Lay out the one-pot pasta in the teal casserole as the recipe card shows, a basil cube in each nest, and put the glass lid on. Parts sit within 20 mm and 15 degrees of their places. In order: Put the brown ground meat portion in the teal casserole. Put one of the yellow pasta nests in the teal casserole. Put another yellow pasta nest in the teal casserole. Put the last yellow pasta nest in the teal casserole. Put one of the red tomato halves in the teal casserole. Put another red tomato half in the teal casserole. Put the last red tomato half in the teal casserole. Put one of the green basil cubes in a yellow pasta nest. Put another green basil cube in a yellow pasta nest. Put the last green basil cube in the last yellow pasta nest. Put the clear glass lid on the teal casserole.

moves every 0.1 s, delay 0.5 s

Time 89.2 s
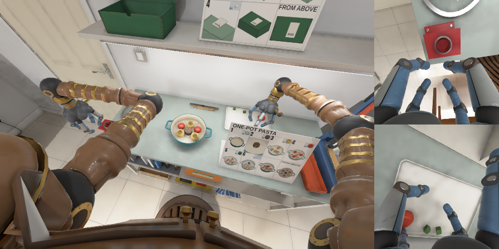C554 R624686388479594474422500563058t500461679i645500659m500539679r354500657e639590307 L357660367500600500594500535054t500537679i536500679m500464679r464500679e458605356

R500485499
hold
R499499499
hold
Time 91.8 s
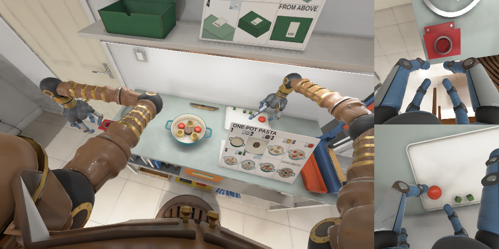C554 R644682404497600498468501595063t500459679i645500659m500541679r354500658e644583303 L357660367500600500594500535054t500537679i536500679m500464679r464500679e458604356

R501525503
R500528502
R500523500500500499500e486512510
R500516498
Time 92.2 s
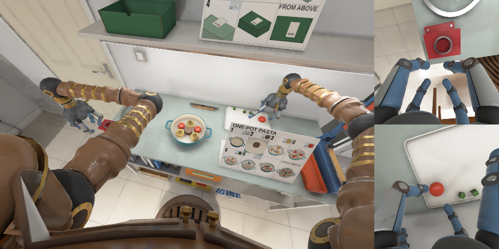C554 R645682405500600500472500596063t500459679i645500659m500541679r354500658e644583303 L357660367500600500594500535054t500537679i536500679m500464679r464500679e458604356

R499509499
R499504498
hold
R499499499
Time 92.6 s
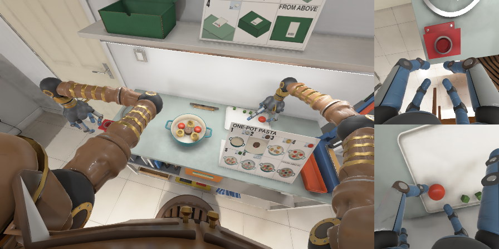C554 R646691406499600500472500596063t500459679i645500659m500541679r354500658e640589306 L357660367500600500594500535054t500537679i536500679m500464679r464500679e458604356

hold
Rt500503500m500498500
Rt500508500m500492500
Rt500512500m500489500
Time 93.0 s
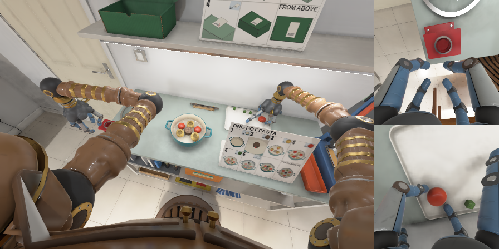C554 R646696406500600500472500596063t500459679i645500659m500541679r354500658e639591307 L357660367500600500594500535054t500537679i536500679m500464679r464500679e458605356

Rt500512500m500488500
Rt500501499m500498499
Rt500501498i499500500m500497498r504500503
R499499499i498500502m500497497r506500505
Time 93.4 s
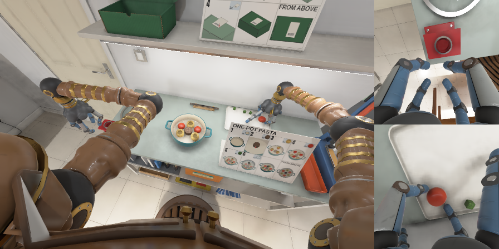C554 R646696406500600500472500596062t500459679i645500659m500541679r354500658e638591307 L357660367500600500594500535054t500537679i536500679m500464679r464500679e458604356

R499493499i498500502r506500505
R500487498m500498499r505500504
R500479498
R499474499
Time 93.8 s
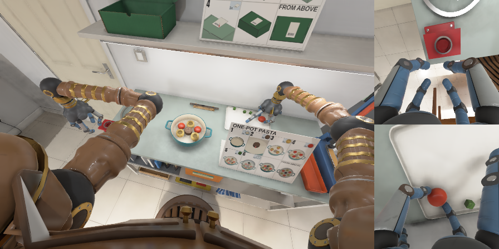C554 R646696406500600500472500596048t500467680i645500659m500535680r354500658e639591307 L357660367500600500594500535054t500537679i536500679m500464679r464500679e458605356

R499474499
R499478499e500488503
R499486499
hold
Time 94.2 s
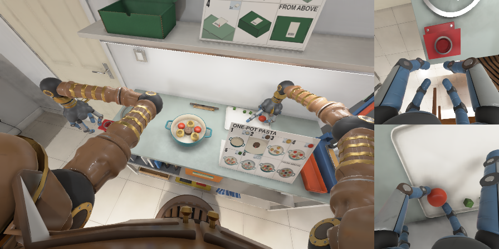C554 R646694406500600500472500596049t500466679i641500662m500535679r361500663e640590306 L357660367500600500594500535054t500537679i536500679m500464679r464500679e458604355

hold
hold
R484495498
R468491497500499500500
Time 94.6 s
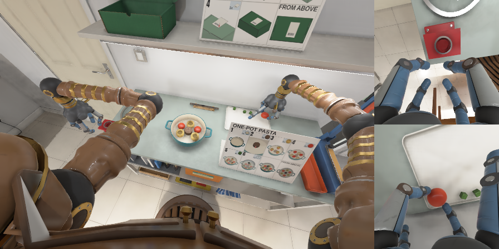C554 R646684406501600500472500596049t500466679i641500662m500535679r362500664e643584305 L357660367500600500594500535054t500537679i536500679m500464679r464500679e458605356

R456488496500498499500e497494505
R449487496500498500500e495492507
R445487496500498500500e492493511
R446488496500498500500e490494513
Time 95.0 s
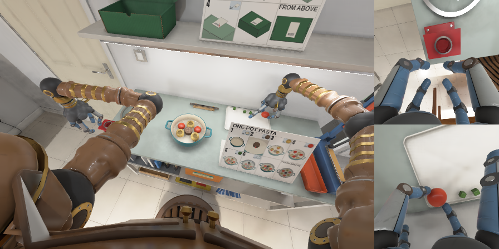C554 R646683406500600500472500596049t500466679i641500662m500535679r362500664e643583305 L357660367500600500594500535054t500537679i536500679m500464679r464500679e458605356

R446489496500497501500
R446490496500497501500
R445491496499497500500e483498517
R445491496499496500500e481495519
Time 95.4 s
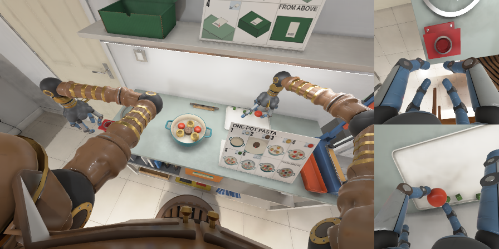C554 R628678405501600500470500595049t500466679i641500662m500535679r362500664e644580305 L357660367500600500594500535054t500537679i536500679m500464679r464500679e458605356

R446493496500495500500e480499519
R446496495500495500500e478503519
R445498493500494500500e477502519
R446499490500492500500e477501518
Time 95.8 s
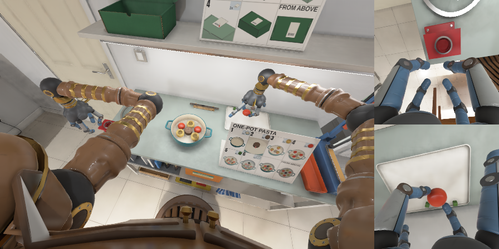C554 R604674404501600501467500594049t500466679i641500662m500535679r362500664e641578309 L357660367500600500594500535054t500537679i536500679m500464679r464500679e458605356

R448500483500490500500e481502514
R451500477501489500500e484501512
R453501472501487500500
R454501470501485499500
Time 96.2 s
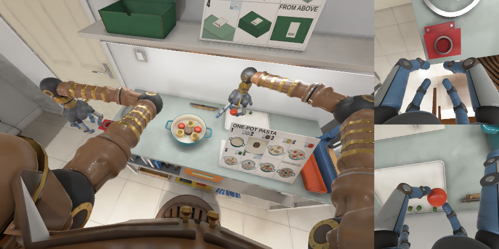C554 R583671403502600501461500592049t500466679i641500662m500535679r362500664e633576316 L357660367500600500594500535054t500537679i536500679m500464679r464500679e459604355

R455502470501483499500
R454502470500482499500e479501513
R454503470500483499500e476501514
R454503470501483500500e474503514
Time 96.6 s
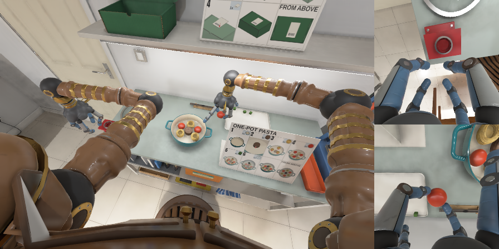C554 R560672398503600501449500586049t500466679i641500662m500535679r362500664e626576322 L357660367500600500594500535054t500537679i536500679m500464679r464500679e459605355

R454503469501482500500e475502513
R455502469501482500500e473503513
R456502469501482500500e470503513
R458503471502483500500
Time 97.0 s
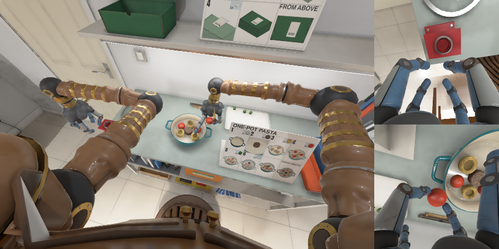C554 R539672386504600504430500572049t500466679i641500662m500535679r362500664e619576327 L357660367500600500594500535054t500537679i536500679m500464679r464500679e459604356

R465502476501486500500
R474501482501490500500
R487500490501495500500
R497500496500498501500
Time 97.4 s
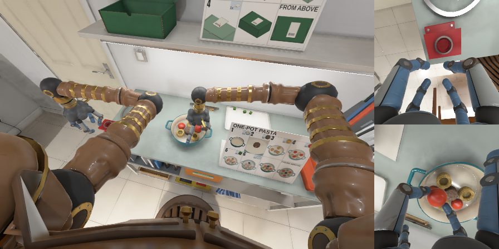C554 R515674372504600507412500547049t500466679i641500662m500535679r362500664e608576334 L357660367500600500594500535054t500537679i536500679m500464679r464500679e459605356

R501499499
hold
hold
hold
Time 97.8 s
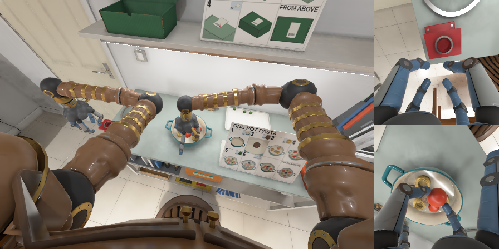C554 R501676363503599510404500528049t500466679i641500662m500535679r362500664e596578338 L357660367500600500594500535054t500537679i536500679m500464679r464500679e459605356

R501499499
R502499499
hold
hold
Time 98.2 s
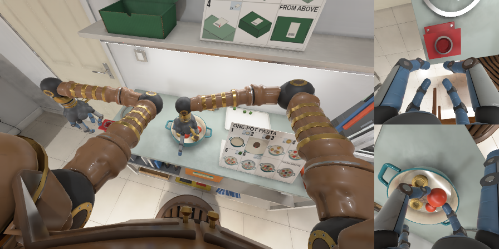C554 R498676361502599510403500525049t500466679i641500662m500535679r362500664e596578338 L357660367500600500594500535054t500537679i536500679m500464679r464500679e459605355

hold
R501513499500500499500
R501526499e494513500
R501531499e494516499
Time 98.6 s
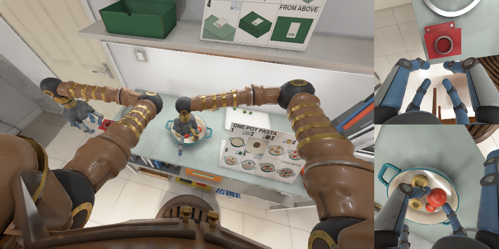C554 R498676361502599510403500525049t500466679i641500662m500535679r362500664e596578338 L357660367500600500594500535054t500537679i536500679m500464679r464500679e459605356

R502530499e495518498
R502525498e496515498
R501519498
R500512499
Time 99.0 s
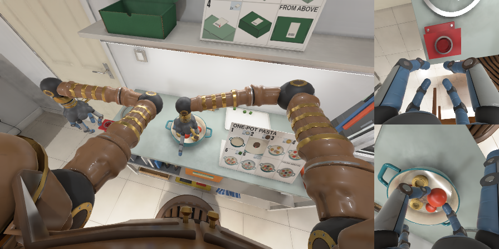C554 R499678361503599510403500525049t500466679i641500662m500535679r362500664e595580338 L357660368500600500594500535054t500537679i536500679m500464679r464500679e459605356

R501509498
hold
R501500499
hold
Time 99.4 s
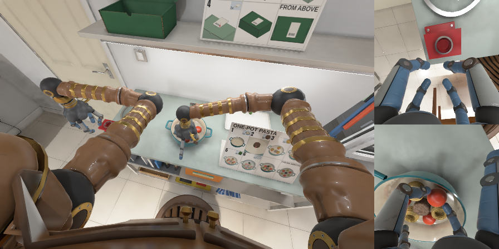C554 R499691361503599509403501525049t500466679i641500662m500535679r362500664e593586337 L357660367500600500594500535054t500537679i536500679m500464679r464500679e459605355

hold
Rt500501499m500499499
Rt500501500m500499500
Rt500499500m500501500
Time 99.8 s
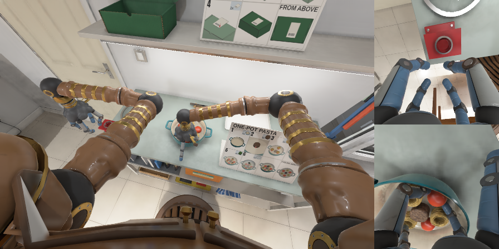C554 R499696361503599510403501525049t500466679i641500662m500535679r362500664e593589337 L357660367500600500594500535054t500537679i536500679m500464679r464500679e459605356

Rt500498500m500502500
Rt500497500m500503500
Rt500497500m500503500
Rt500496500i502500498m500502500r496500497
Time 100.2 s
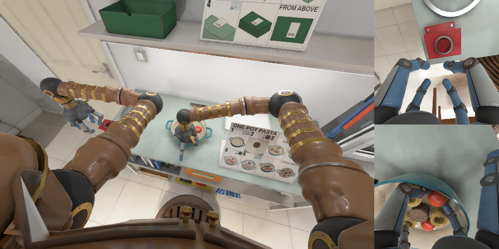C554 R499696361503599510403501525050t500466679i641500662m500536679r362500664e593589337 L357660367500600500594500535054t500537679i536500679m500464679r464500679e459605356

Rt500498500i503500497r494500496
R500492499i504500497r494500495
R500479499i503500497r496500496
R501467499
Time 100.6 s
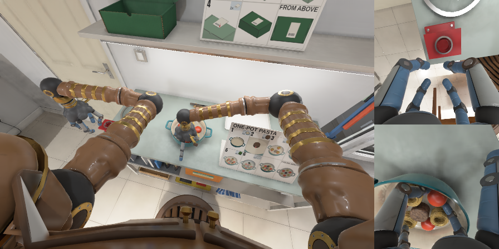C554 R499696361503599510403501525053t500464679i641500662m500537679r362500664e593589337 L357660367500600500594500535054t500537679i536500679m500464679r464500679e459605356

R501459498i501500499r498500498e503475504
R501459499
R501467499i503500497
R501479498i504500496
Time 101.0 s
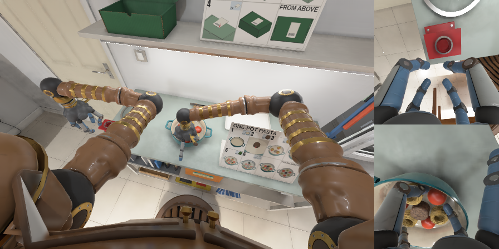C554 R499693361503599510403500525058t500461679i645500658m500539679r357500660e593588337 L357660367500600500594500535054t500537679i536500679m500464679r464500679e459605355

hold
R500498499
hold
hold
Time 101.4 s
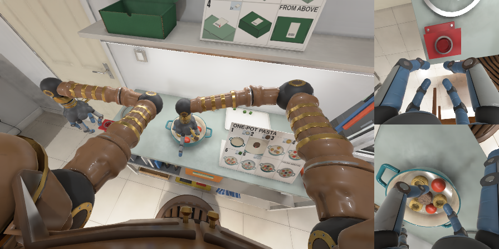C554 R499678361503599510403500525059t500461679i643500660m500539679r355500658e595579338 L357660367500600500594500535054t500537679i536500679m500464679r464500679e459605356

Rt500496501m500503501
Rt500480505m500520505
Rt500456505m500545505
Rt500446501m500559500
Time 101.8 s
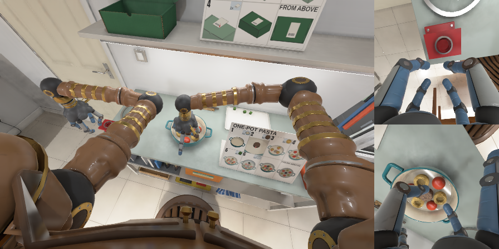C554 R499673361503599510403500525059t500461679i642500661m500539679r355500658e596576338 L357660368500600500594500535054t500537679i536500679m500464679r464500679e459605355

Rt500455496m500550495
Rt500473495
Rt500486496
hold
Rm500501499
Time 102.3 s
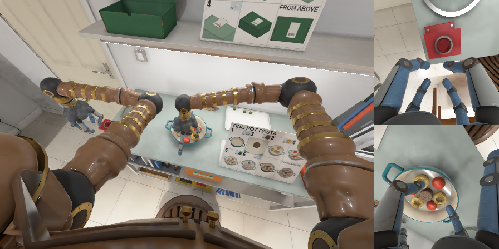C554 R499673361503599510403501525102t500438684i642500661m500560684r355500658e596576338 L357660367500600500594500535054t500537679i536500679m500464679r464500679e459605356

Rt500500499
R506500502499504500500t500511500i504500497m500495500
R514500509498512501500t500513500m500489500
R522500516496521502500t500512500m500489500e515506494
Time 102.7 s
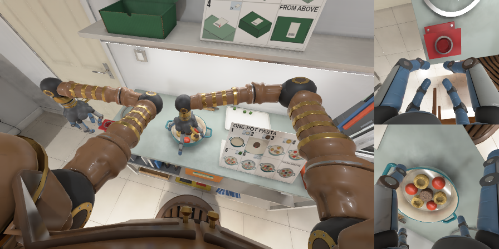C554 R499673361503599510403501525195t500393680i642500661m500608680r355500658e596576338 L357660367500600500594500535054t500537679i536500679m500464679r464500679e459605356

R528501521495527502500t500508500m500490500e519507492
R531501524495529503500t500505500m500490500e521509490
R532501524496529504500t500504500m500489500e524509488
R532501523496530505500t500505500m500490500
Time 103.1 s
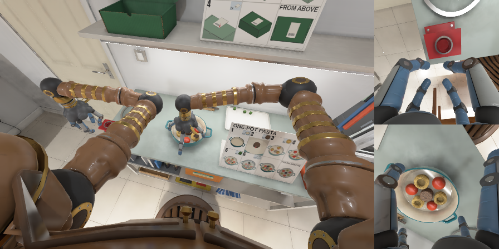C554 R499673361503599510403501526195t500390679i643500661m500609679r355500658e596576338 L357660367500600500594500535054t500537679i536500679m500464679r464500679e459605356

R532501522496530505500t500507500m500489500
R532501523497529505500t500508500m500489500
R532501523498529505500t500508500m500489500e521509486
R532501523499530506500t500507500m500489500e521509485
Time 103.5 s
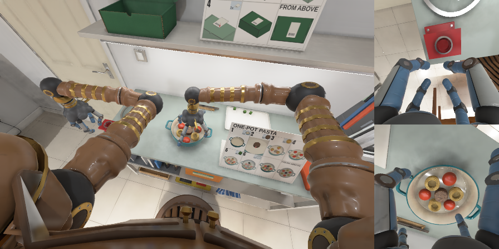C554 R509673369502600502418501557170t500406679i646500658m500595679r355500658e605579334 L357660367500600500594500535054t500537679i536500679m500464679r464500679e459604356

R532501522500530506500t500507500m500489500e520512484
R532501522500529506500t500508500m500488500e519511484
R532501522501529506500t500508500m500488500e518511484
R532501522502530506500t500508500m500488500e517512483
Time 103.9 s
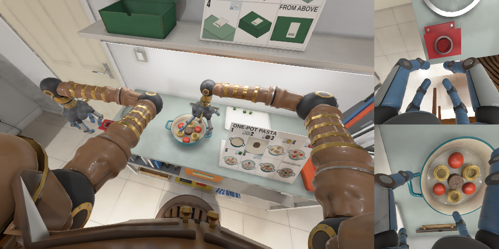C554 R524674381493600496457501590146t500414679i646500657m500580679r355500658e615585328 L357660367500600500594500535054t500537679i536500679m500464679r464500679e459605356

R531501522503530506500t500510500m500487500e516512483
R531501521503529506500t500512500m500487500e514511484
R531501521504529506500t500512500m500487495e513512484
R531500522505529505500t500513500m500487489e511510486
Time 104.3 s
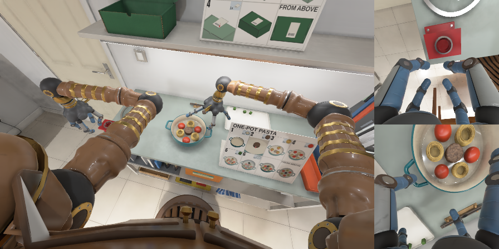C554 R538675392483599500502501600123t500424679i646500657m500566679r355500658e625588321 L357660367500600500594500535054t500537679i536500679m500464679r464500679e459605356

R529501521505529504500t500513500m500489487
R525501518505526503500t500513495m500489489
R520501514504520502500t500513490m500489494
R513500509503513501500t500511488m500491497
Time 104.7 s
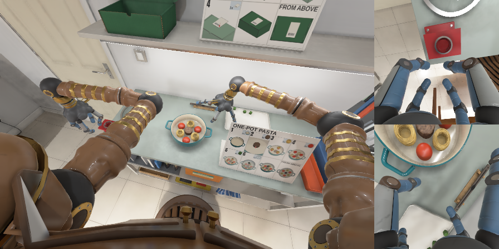C554 R552676402477597512547501588095t500436679i646500657m500551679r355500658e633593312 L357660367500600500594500535054t500537679i536500679m500464679r464500679e459605356

Rt500511489m500497499
Rt500510493m500497499
Rt500508497m500498500
Rt500505499
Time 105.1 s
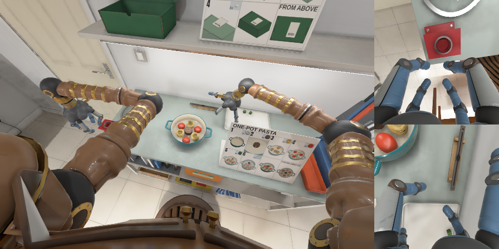C554 R565676412479594527580501560062t500453678i646500657m500535666r355500658e637597306 L357660367500600500594500535054t500537679i536500679m500464679r464500679e458604356

Rt500493503i498500502m500498499r502500502
Rt500493502i495500504m500498499r503500503
Rt500499499i500501500m500501500r499500500
R500502499t500504498i502500498m500501501
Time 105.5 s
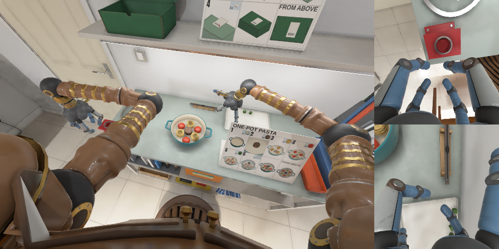C554 R568677415481593532587500550039t500469664i646500657m500527663r355500658e638599305 L357660367500600500594500535054t500537679i536500679m500464679r464500679e458604356

R500509499t500506497i502500499m500497499r499500500e496502503
R499514499t500503499i501500499m500501500r500500499
R499515499t500502499m500498499
R499516499t500504498i497500502m500494496r502500502
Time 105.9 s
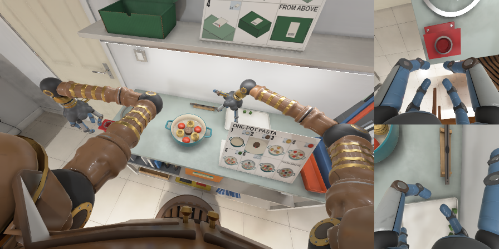C554 R568677415481593532586500550037t500469665i645500658m500525662r355500658e638599305 L357660367500600500594500535054t500537679i536500679m500464679r464500679e459605356

R500516499t500500501i503500498m500501500r497500497
R499512495t500501501i503500497r495500496
R498506489i503500497m500504503
R497501485i505500496e504501495
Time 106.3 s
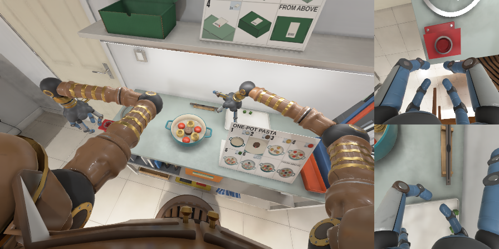C554 R568680415481593532586500550032t500472662i645500658m500524662r355500658e637600305 L357660367500600500594500535054t500537679i536500679m500464679r464500679e459605356

R496500483i505500496
R496499483
R496499483i503500497r499499499
R495500483
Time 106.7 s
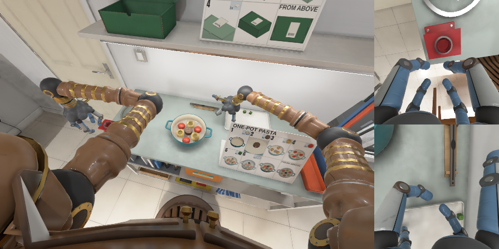C554 R568687414481593532586500550030t500474662i642500661m500524661r357500661e636604304 L357660367500600500594500535054t500537679i536500679m500464679r464500679e459605355

R496500483r499499498e503502495
R497496487e503498497
R499489496r498500498e501495502
R500483501r501500501e501491505
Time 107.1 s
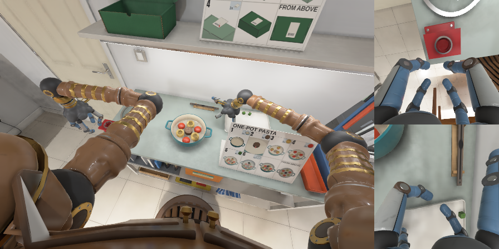C554 R566688408481593532586500550031t500474663i644500659m500526663r355500658e638605300 L357660367500600500594500535054t500537679i536500679m500464679r464500679e458605356

R501478501r499500500
R500480500r500500501
R500489499
hold
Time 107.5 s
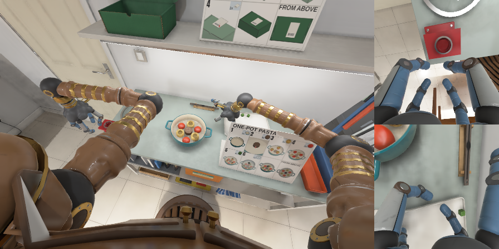C554 R564688402481593533586500550031t500474663i646500658m500526663r355500658e641606297 L357660368500600500594500535054t500537679i536500679m500464679r464500679e458605356

hold
R514501503498497499500
R529502507496494497500e500488507
R540502510494491495500e500483509
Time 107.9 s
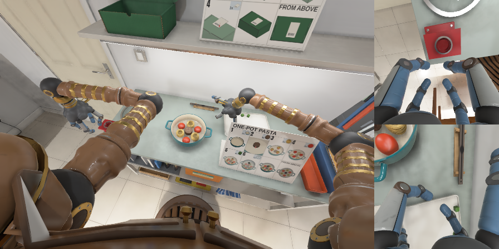C554 R564679402481593532586500550031t500474663i646500658m500526663r353500657e642602298 L357660368500600500594500535054t500537679i536500679m500464679r464500679e459605356

R546503511493489494500e497485511
R549503512492489494500e494487513
R550503512492489494500e491487516
R549504511493489493500e488489518
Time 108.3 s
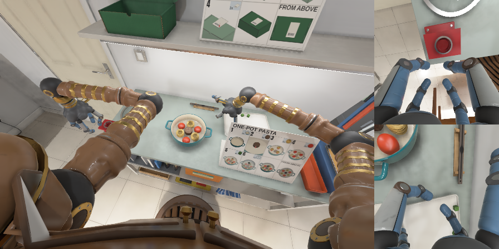C554 R567679403481593531585500552031t500474663i646500658m500525663r354500657e643601298 L357660368500600500594500535054t500537679i536500679m500464679r464500679e459605356

R549503511494490492500e486490519
R548503511494490492500e483492521
R546503511494490492500e480494522
R537502508496492493500e482496520
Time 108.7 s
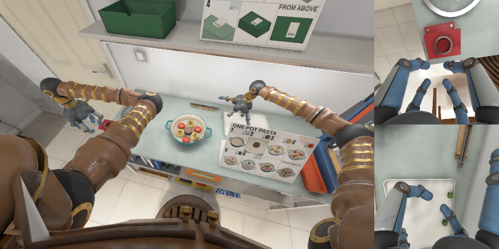C554 R586681407485597518576500565031t500474663i646500658m500525663r354500657e642594302 L357660368500600500594500535054t500537679i536500679m500464679r464500679e458605356

R526501505497494494500e484497516
R514500502
hold
R500499499
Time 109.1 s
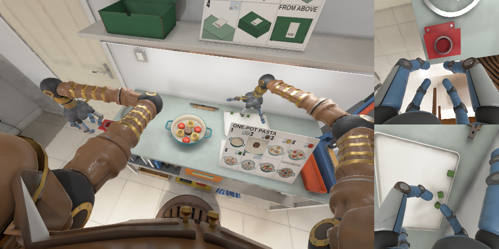C554 R609683412493600506564500577031t500474663i646500658m500525663r354500657e638589308 L357660367500600500594500535054t500537679i536500679m500464679r464500679e458605356

hold
R499501499
R499511499
R500522499
